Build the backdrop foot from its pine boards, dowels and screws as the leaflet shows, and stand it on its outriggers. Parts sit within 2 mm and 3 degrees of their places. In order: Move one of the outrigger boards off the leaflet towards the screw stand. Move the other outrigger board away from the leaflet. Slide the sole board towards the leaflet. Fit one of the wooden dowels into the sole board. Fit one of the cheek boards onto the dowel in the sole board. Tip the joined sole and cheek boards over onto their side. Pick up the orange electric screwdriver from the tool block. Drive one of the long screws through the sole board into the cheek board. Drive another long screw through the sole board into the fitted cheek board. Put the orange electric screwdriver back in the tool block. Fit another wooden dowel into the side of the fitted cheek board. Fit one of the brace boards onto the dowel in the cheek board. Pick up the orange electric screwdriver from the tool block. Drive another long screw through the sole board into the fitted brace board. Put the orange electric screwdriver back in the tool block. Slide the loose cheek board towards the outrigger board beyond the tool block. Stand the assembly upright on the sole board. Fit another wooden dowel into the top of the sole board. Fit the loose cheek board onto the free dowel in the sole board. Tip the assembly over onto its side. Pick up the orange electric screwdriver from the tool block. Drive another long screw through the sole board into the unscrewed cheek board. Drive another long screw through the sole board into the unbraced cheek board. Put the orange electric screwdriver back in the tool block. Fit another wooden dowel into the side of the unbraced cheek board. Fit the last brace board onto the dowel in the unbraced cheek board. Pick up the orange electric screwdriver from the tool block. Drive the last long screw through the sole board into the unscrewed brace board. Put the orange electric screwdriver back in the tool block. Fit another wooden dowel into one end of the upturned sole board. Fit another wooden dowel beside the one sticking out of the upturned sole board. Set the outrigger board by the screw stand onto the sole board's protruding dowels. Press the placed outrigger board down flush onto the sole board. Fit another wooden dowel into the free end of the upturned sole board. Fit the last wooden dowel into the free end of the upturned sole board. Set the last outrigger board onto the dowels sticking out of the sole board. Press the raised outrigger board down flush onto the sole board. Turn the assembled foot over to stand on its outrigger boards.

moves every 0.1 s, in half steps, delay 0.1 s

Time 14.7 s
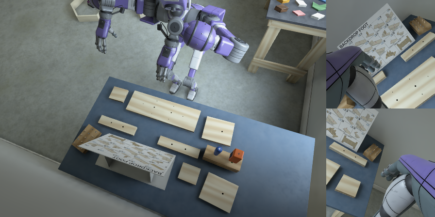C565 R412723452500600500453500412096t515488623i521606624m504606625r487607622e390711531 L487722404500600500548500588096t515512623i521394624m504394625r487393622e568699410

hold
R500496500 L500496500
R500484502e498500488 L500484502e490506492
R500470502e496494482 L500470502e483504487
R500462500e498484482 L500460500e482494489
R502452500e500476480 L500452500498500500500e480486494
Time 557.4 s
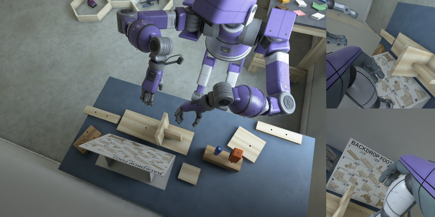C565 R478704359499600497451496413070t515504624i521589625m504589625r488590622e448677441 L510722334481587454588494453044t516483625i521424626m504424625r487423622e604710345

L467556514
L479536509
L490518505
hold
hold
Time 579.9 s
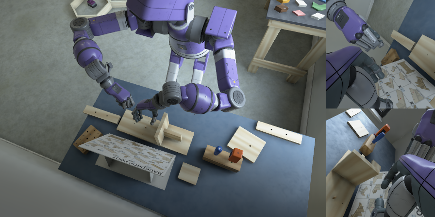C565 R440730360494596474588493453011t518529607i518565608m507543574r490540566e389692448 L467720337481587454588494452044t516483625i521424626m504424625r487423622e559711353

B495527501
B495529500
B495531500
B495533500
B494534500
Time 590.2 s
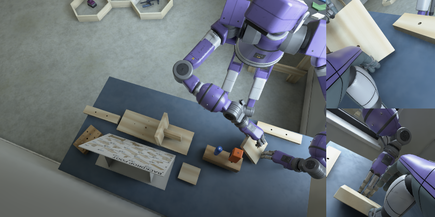C565 R595765325518597487577478440044t515517624i521576626m504576625r488577622e509713393 L627798304500600500579500439096t515512623i521394624m504394626r487393621e683734345

R552480461507500511500t502514498e558472442 L501500498m500490497
R554486459509500511500 L501500498
R555492457509500511500 L503498497
R552500461508500509500t501508499 L507492492m500492497
R543504468505500507500t500503500 L509486489m500493498
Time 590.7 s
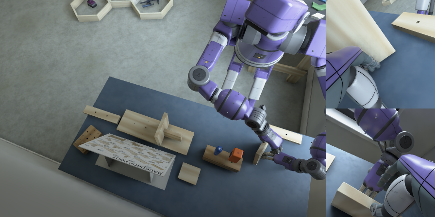C565 R610758314506600497579493439032t516529622i521576626m504576625r488577622e529704375 L629797302500600500579500439096t515512623i521394624m504390625r487393621e683734344

R531508476503500505500t500497502 L511486491m500495498
R524508481503500505500t500493502 L509488492m500498499
R520508486t500490503 L509490492m501500500
R516508487502502504500t500490502 L509490492m500505501
R511508491t500491502 L512488489m500507502
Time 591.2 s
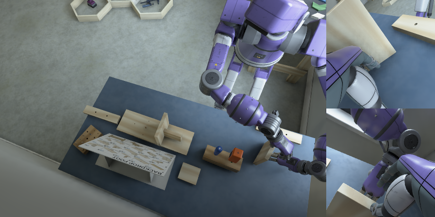C565 R616757309501600500579499439038t516523624i521576626m504576625r488577622e539703370 L631794300500600500579500438096t515512623i521394624m504387623r487393621e684732344

R507506492t500493501 L519482484
R503500497500500500500t500495500 L535468472m500503501
R500494500 L544458464
R500492500t499500499 L531470476
Rt499502499 L512490492
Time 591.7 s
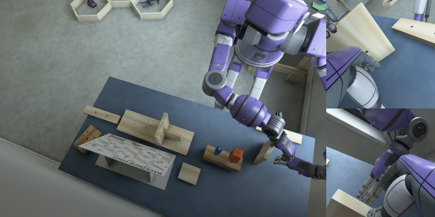C565 R617756308500600501579500439046t515515625i521576626m504576625r488577622e541702369 L640786294500600500579500438096t515512623i521394624m504393625r487393621e684728341

R500498500
Rt500502500
hold
hold
R495502506500496500500
R488502514500490500500
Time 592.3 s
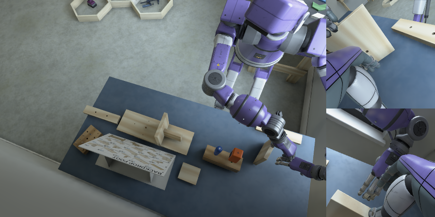C565 R617756308500600500579500439043t515517624i521576626m504576625r488577622e540702370 L640786294500600500579500438096t515512623i521394624m504393625r487393621e684728341

R480508520500486500500e475500510
R476516525500486500500
R483532520500488500500
R491550511
R496562505500498500500
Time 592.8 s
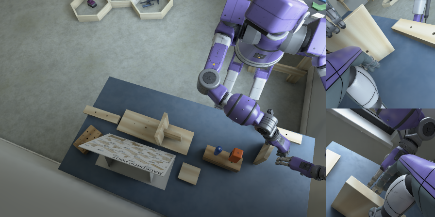C565 R613761314500600500586500448043t515517624i521576626m504576625r488577622e535706372 L640786294500600500579500438096t515512623i521394624m504393625r487393621e684727341

R499564502
R500560500
R500550500
R500534500
R500520500e504504498
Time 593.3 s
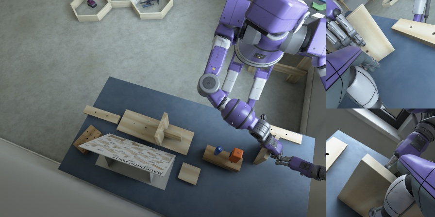C565 R612777314500600500586500449043t515517624i521576626m504576625r488577622e537715374 L640786294500600500579500438096t515512623i521394624m504393625r487393621e684727341

hold
hold
R500500500
hold
Rt500503500i500496500m500497500r500497500
Rt500508500i500490500m500492500r500491500
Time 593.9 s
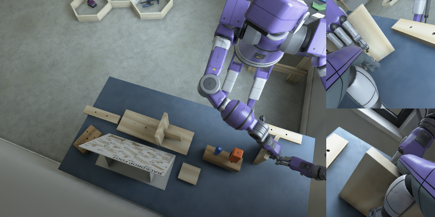C565 R612778314500600500586500449043t515518624i521576626m504576625r488577622e537714373 L640786294500600500579500438096t515512623i521394624m504393625r487393621e684727341

Rt500512500i500486500m500488500r500488500
Rt500511500i500487499m500488500r500488500
Rt500510500m500495500r500494500
Rt500503500i500499500m500495500r500494500
Rt502517494i500488496m500496498r500494500
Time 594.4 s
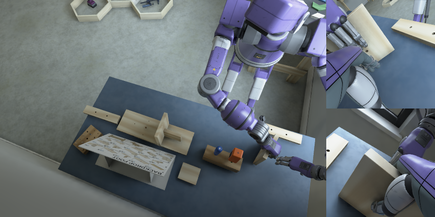C565 R612778314500600500586500449017t515530625i521562626m504563625r488562622e537714373 L640786294500600500579500438096t515512623i521394624m504393625r487393621e684727341

Rt504535483i499476490m500490495
Rt506543475i499470485m501488493
Rt505540478i500472486m501489495r501492497
Ri501469486m501487495r501491496
Rt504537480i500470486m500488495
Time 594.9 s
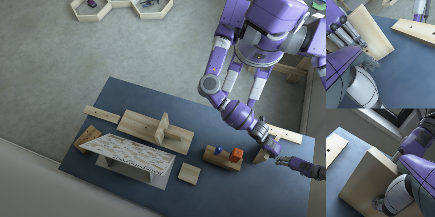C565 R612779314500600500586500449012t516534623i520562626m505561624r488558622e537715373 L640786294500600500579500438096t515512623i521394624m504393625r487393621e684727341

Rt503534483i499475489m500490496r500494497
Rt501529487i499479491m500493497r500496498
Rt500523491i498483494m500495498r500497499
Rt498519494i497486495m500497499r501498499
R502498501t498516495i498487496
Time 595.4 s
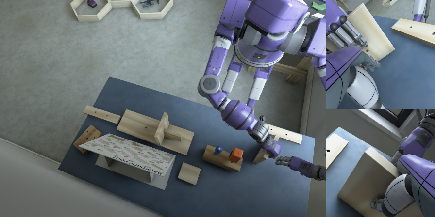C565 R612778314500600500586500449013t517532624i521561626m504560625r487558621e537715373 L640786294500600500579500438096t515512623i521394624m504393625r487393621e684727341

Rt498514495i499488496m500498499r500499500
Rt498513495i499489496r500499500
Rt499513496
Rt500520494i500486495m500496499r501497499
R500496500t502530487i499481492m500494497r501495498
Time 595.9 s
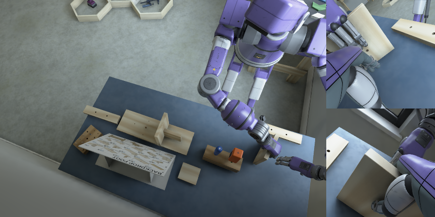C565 R612778314500600500586500449014t515531624i521560626m504560625r488558622e537714373 L640786294500600500579500438096t515512623i521394624m504393625r487393621e684727341

R500492500t502533486i499479491m500493497
R500480500t502532486m500492497
R500466500t502530487m500493497
R500452500t501528489i499480493m501494498r500496499
R500444500t501525491i499483494m501495498r500497499
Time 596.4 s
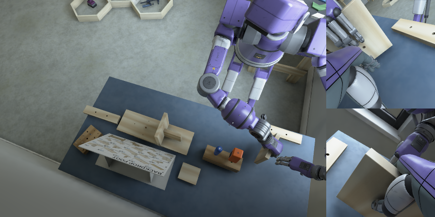C565 R613771314500600500586500449013t515531624i522559626m504559625r488558622e536711373 L640786294500600500579500438096t515512623i521394624m504393625r487393621e684727341

R498450499t500522492i498485494m500496498
R498462499t500517495i498488495m500497499
R500480500t499513496i499490496m500498499r500497499
Rt499511497i500491497m500499500r500498499
Rt500512497
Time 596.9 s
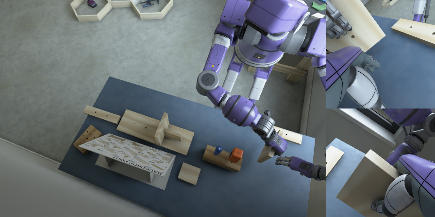C565 R612763314500600500586500449014t515530624i521559626m504560625r487558622e535707373 L640786294500600500579500438096t515512623i521394624m504393625r487393621e684727341

Rt501517495i499489496m500498499
Rt501519494i499488496m500497499
R500490500500502500500
R499476502500504500500e496478499
R496454502500510500500
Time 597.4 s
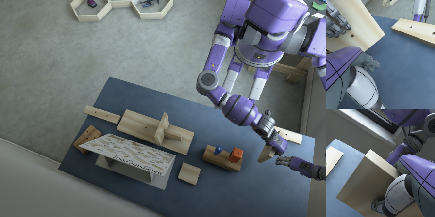C565 R612762314500600500585500448014t515530624i521559626m504560625r487559622e535707373 L640786294500600500579500438096t515512623i521394624m504393625r487393621e684728341

R493428502500516500500
R490412502502520501500t501517495
R489404504500522500500e485436505
R489402504500522500500e489432507 Le503494497
R490398502500522500500t501516495i499489496m500498499e496432507
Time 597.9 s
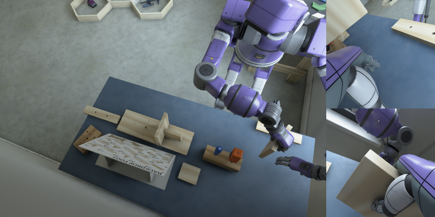C565 R610738315500600500574500432014t515530624i521559626m504560625r487559622e530690374 L640787294500600500579500438096t515512623i521394624m504393625r487393621e684727341

R485404503500524500500t501515495
R474418506502526501500
R456440512502532501500t501516495
R430466517500540500500t501519494i500487495m501497499
R414488521500542500500t502522493i500486495r501497499
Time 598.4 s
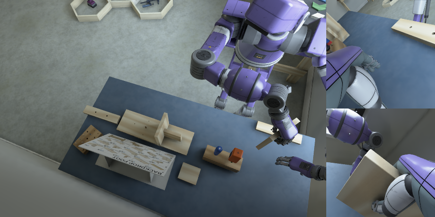C565 R599719317500600500551500414014t515530624i521559626m504560625r487559622e524677380 L640786294500600500579500438096t515512623i521394624m504393625r487393621e684727341

R405496524502546501500m500496499e443482548
R405498524502546501500i499486495e449478551
R403498524502548501500t501521493e450484552
R403498524502548501500t501519494i499486495m500497499r500497499e454492550 L500498500
R405500524500546500500t501517495i499487496e461492548
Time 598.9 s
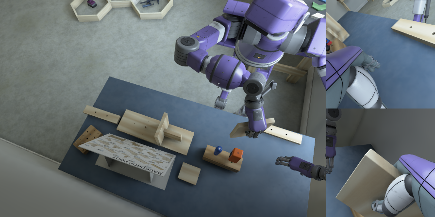C565 R575718323500600501513501401014t515531624i521559626m504560625r488559622e512673391 L640786294500600500579500438096t515512623i521394624m504393625r487393621e684727341

R403500524502546501500t501515496i499488496m501498499r500498499
R404498523502546501500t501514496i500489496
R403500524502548501500t501512496i500490496m500499499
R403498524502548501500t500511497i500491497r500499500
R405498524502546501500e475500544
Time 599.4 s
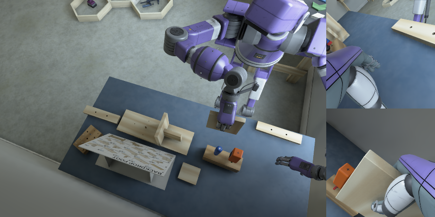C565 R546718331501600501464501407015t515530624i521559626m504560625r488559622e500674407 L640786294500600500579500438096t515512623i521394624m504393625r487393621e684727341

R404500523500546503500t501517495i499489496m500498499r500498499e480496541
R403498524500544503500t502521493i499487495m500497499r500497499
R405498524502540501500
R403500524502540501500i500486495m500496499
R404500523500538500500e486504538
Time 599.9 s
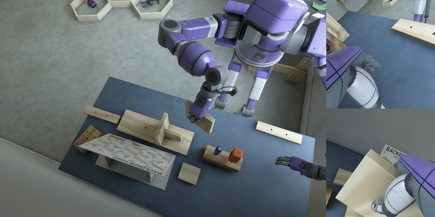C565 R519719338500600501430501429014t515530624i521559626m504560625r487559622e494675418 L640786294500600500579500438096t515512623i521394624m504393625r487393621e684727341

R404498523500538500500
R404498523502538501500 L500500500
R403500524502538501500t502518495m501497499
R405498524500538503500t502517495i498487495
R405498524500538503500t501517495m500498499e496502517
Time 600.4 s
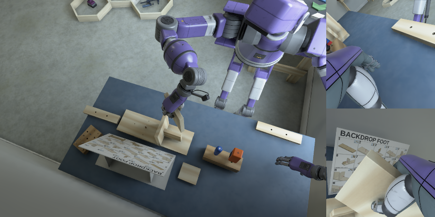C565 R495719344501600502410502456014t515530624i522559626m504559625r487559622e492677425 L640786293500600500579500438096t515512623i521394624m504393625r487393621e684727341

R405498524500538500500t501515496i499489496e497502513
R405498524500538500500e498504506
R407500523500538503500t501514496e500500500
R408506521500538503500i500490496
R418516519500536500500t501513497m500499500
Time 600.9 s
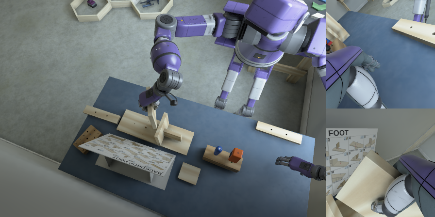C565 R466719351501600501400501495014t515530625i521559626m504559625r487558622e491679428 L640786293500600500579500438096t515512623i521394624m504393625r487393621e684727341

R439538516500530500500i499490497
R460566510500528503500t501515496
R478586505500524503500
R485596503500522500500t501512497i500490497e500532482
R487598502500522500500t500509497i500492497m500500499r500499500e502532476
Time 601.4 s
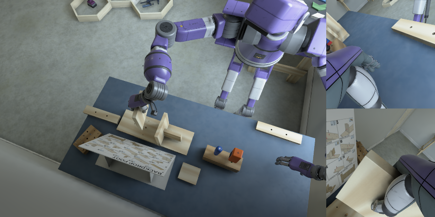C565 R455738354502600501402501521015t515530625i521559626m504560626r487558622e491686423 L640786294500600500579500438096t515512623i521394624m504393625r487393621e684727341

R490592502499520502500t500507498i500493498e504530474
R492588503499518502500t500506498i500494498
R493582502500512500500t501510498i500494498m500498500r500498499
R497566500502506501500t501515496i499491497m500496499r501497499
R500548500t502522493i499488495m500495498
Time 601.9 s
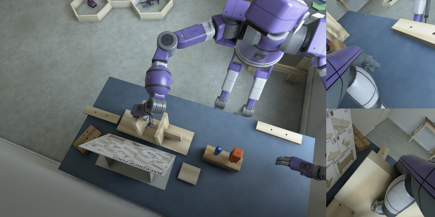C565 R453762355501600501406500534015t515529625i521559626m504559625r487558622e492695417 L640786294500600500579500438096t515512623i521394624m504393625r487393621e684727341

R500532500t502520494
R500518500t501517495i500489496m501497499r500498499
R502508501
R502502501
Rt501516495
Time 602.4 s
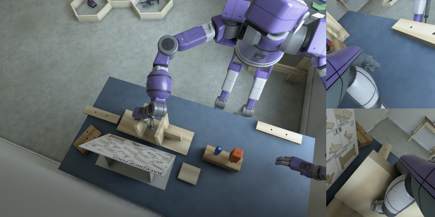C565 R453767355501600501406500534014t515530625i521559626m504559625r488558622e493697416 L640786293500600500579500438096t515512623i521394624m504393625r487393621e684727341

hold
Rt501515496
hold
R500498497501500498500
R500496497504500498500
R501496496506500500500t501515496i499490497m500498499
R500498494506500500500t501514496i499491497r500499499
R500498497
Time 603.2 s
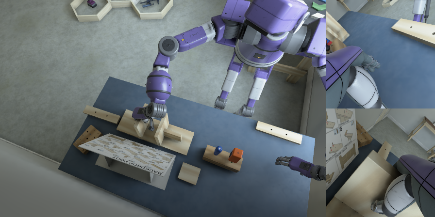C565 R453767354501600504406500534014t515530625i521559626m504559625r488558622e493697415 L640786294500600500579500438096t515512623i521394624m504393625r487393621e684727341

R500498500503498500500t501513497
hold
Rt501512497r501500500
Ri499492497
Rt500511497m500499499
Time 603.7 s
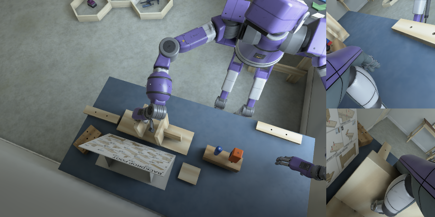C565 R453767354502600506406499533014t515529625i521559626m504559625r488559621e494697413 L640786294500600500579500438096t515512623i521394624m504393625r487393621e684727341

Rt500510498i500493498
R498500499t501510497r499500500
R498504499t501513496i500491497m500498499
R498508499500500497500
R497510500t501514496i499490497m500497499r500499500
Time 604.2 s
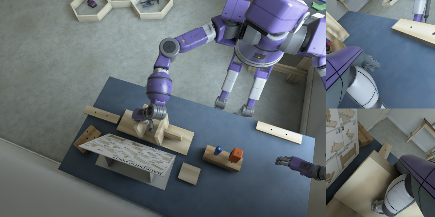C565 R453767354502600506406499533015t515530625i521559626m504560625r488559622e494698413 L640786294500600500579500438096t515512623i521394624m504393625r487393621e684727341

R499512502t502517495i499489496m500496499r501498499
R502510501t502519494i499488495
R502512501t502518494
Rt502518495i499488496r500499500
Rt502519494i499487496m500496498
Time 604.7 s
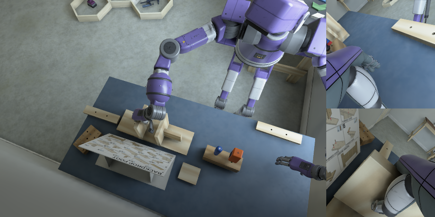C565 R453769354503600506406501533014t515530624i521559626m504559625r488559621e494699413 L640786294500600500579500438096t515512623i521394624m504393625r487393621e684727341

Rt502522493i499485495m500495498
hold
Rt502520493i500486495r500498499
Rt502519494i500487495m500496498
R500506503t502518495i499488496m500496499r500499500
R500502503
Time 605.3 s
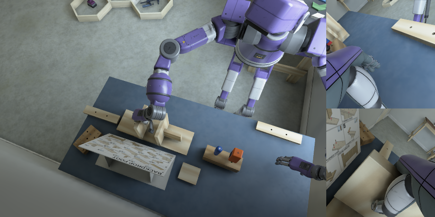C565 R453769353503600506406501533014t515530624i521559626m504559625r488559621e494699413 L640786294500600500579500438096t515512623i521394624m504393625r487393621e684727341

R499498502i499488496m500497499
R499494502t502516495i500488496
R502488501t502513496i500490496
R500486500t501511497i500491497m500498499
R500490500t501510497i500492497e500490500
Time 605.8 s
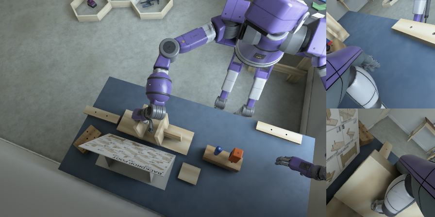C565 R452767354503600506406501533014t515530625i521559626m504559625r488559622e494698413 L640786294500600500579500438096t515512623i521394624m504393625r487393621e684727341

Rt501511497i500491497e500492497
Rt501512497
Rt502516496i499490497m501497499
Rt502516495i499489496
R500498500
